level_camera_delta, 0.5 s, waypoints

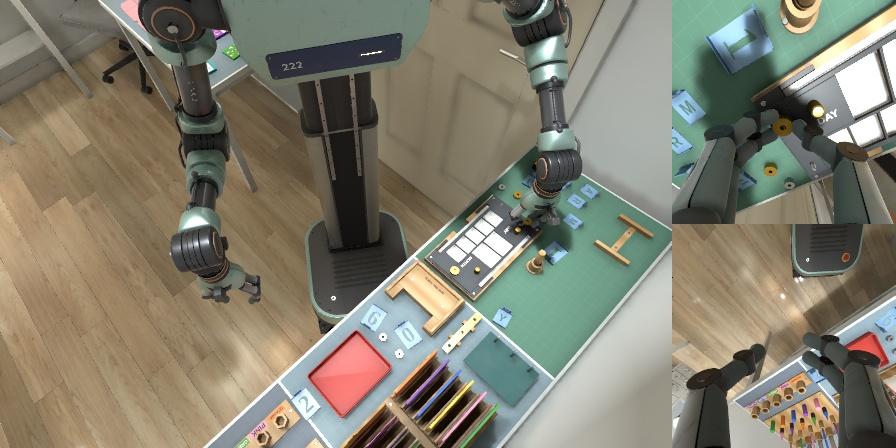R -298 866 324, 0 100 0, 99 0 12, 41, tips 0 -30 145, 12 28 147, -12 28 147. L 406 1024 565, 0 100 0, -99 0 -12, 13, tips 0 17 145, 12 -14 146, -12 -13 146. Base. Camera 1069, -8 87 49, 100 10 0

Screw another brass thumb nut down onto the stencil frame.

R500500500500500500501t500500500i500500500m500500500 L501500499500616500487t500488495i500507497m500508497 B500500500
